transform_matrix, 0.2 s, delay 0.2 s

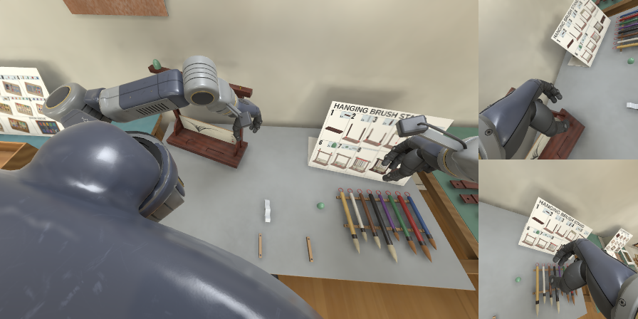R 443 -159 340, -1 0 -100, 100 0 -1, 28, tips 15 25 125, 24 68 126, 6 68 126, -10 40 66, -22 39 60. L 394 213 288, -1 0 -100, -96 29 1, 47, tips 15 -16 124, 24 -78 125, 6 -78 125, -10 -40 66, -21 -39 60. Base. Head 34 57. Camera 91 39 675, 45 30 -84, 55 -83 0
right matrix: -0.001 1.000 -0.007 0.443 1.000 0.001 0.002 -0.159 0.002 -0.007 -1.000 0.340; gripper: 0.028; thumb: 0.015 0.025 0.125; index: 0.024 0.068 0.126; middle: 0.006 0.068 0.126; ring: -0.010 0.040 0.066; little: -0.022 0.039 0.060
left matrix: -0.289 -0.957 -0.007 0.394 -0.957 0.289 0.005 0.213 -0.002 0.008 -1.000 0.288; gripper: 0.047; thumb: 0.015 -0.016 0.124; index: 0.024 -0.078 0.125; middle: 0.006 -0.078 0.125; ring: -0.010 -0.040 0.066; little: -0.021 -0.039 0.060
base: 0.000 0.000 0.000
head: 0.585 1.001

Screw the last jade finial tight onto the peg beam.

right matrix: -0.001 1.000 -0.007 0.443 1.000 0.001 0.004 -0.159 0.004 -0.007 -1.000 0.340; little: -0.021 0.039 0.060
left matrix: -0.261 -0.965 -0.003 0.405 -0.965 0.261 0.003 0.131 -0.002 0.004 -1.000 0.233; index: 0.023 -0.078 0.125
base: 0.000 0.000 -0.001
